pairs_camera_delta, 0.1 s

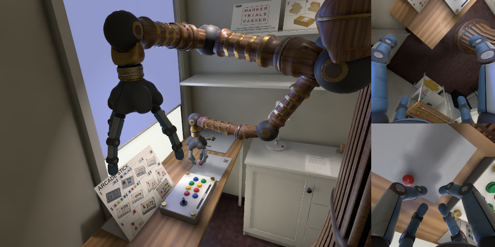R 79 239 1406, 8 92 38, -65 34 -68, 43, tips 0 -32 179, 31 0 179, 0 31 179, -31 0 179. L -113 60 576, 7 92 39, 46 -38 80, 195, tips 0 110 179, 110 0 179, 0 -110 179, -110 0 179. Base. Camera 1722, -7 -92 -39

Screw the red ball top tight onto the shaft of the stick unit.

R: position x=+13 y=-14 z=+45 rotation rx=-0.8 ry=-14.8 rz=-5.9 grip=+1 thumb thumb_x=+0 thumb_y=+0 thumb_z=+0 index index_x=+0 index_y=+0 index_z=+0 middle middle_x=+0 middle_y=+0 middle_z=+0 | L: position x=+0 y=+0 z=+0 rotation rx=+0.0 ry=+0.0 rz=+0.1 | base forward=+0 left=+0 turn_left=+0.0
